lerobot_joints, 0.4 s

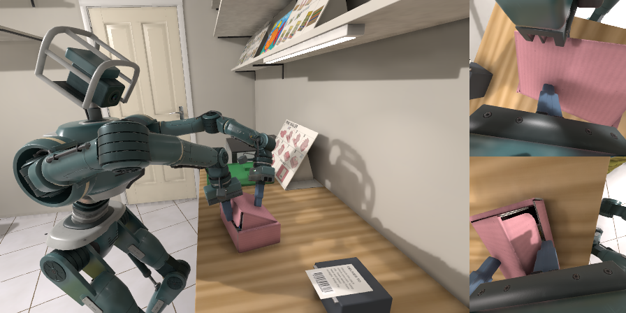R joints 110 21 -117 100 -80 62 -40, 461 -45 81, 13 7 -99, -89 -42 -15, 0. L joints 98 16 -108 62 -49 67 62, 554 4 106, -11 -47 -88, -46 81 -38, 0. Torso joints 324. Base. Camera 591 -708 500, -14 94 -30, 99 14 -5
{"right_j1.pos": 110.2, "right_j2.pos": 20.6, "right_j3.pos": -117.1, "right_j4.pos": 100.4, "right_j5.pos": -80.1, "right_j6.pos": 62.1, "right_j7.pos": -40.5, "right_grip.pos": 0, "left_j1.pos": 97.8, "left_j2.pos": 15.7, "left_j3.pos": -107.7, "left_j4.pos": 62.2, "left_j5.pos": -49.0, "left_j6.pos": 66.6, "left_j7.pos": 62.0, "left_grip.pos": 0, "t1.pos": 324.4, "forward.pos": 0.0, "left.pos": 0.0, "turn_left.pos": 0.0}

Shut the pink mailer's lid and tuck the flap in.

{"right_j1.pos": 109.7, "right_j2.pos": 20.8, "right_j3.pos": -117.8, "right_j4.pos": 101.0, "right_j5.pos": -81.8, "right_j6.pos": 60.6, "right_j7.pos": -39.3, "right_grip.pos": 0, "left_j1.pos": 97.7, "left_j2.pos": 15.8, "left_j3.pos": -109.2, "left_j4.pos": 65.2, "left_j5.pos": -51.0, "left_j6.pos": 63.5, "left_j7.pos": 64.0, "left_grip.pos": 0, "t1.pos": 323.5, "forward.pos": 0.0, "left.pos": 0.0, "turn_left.pos": 0.0}
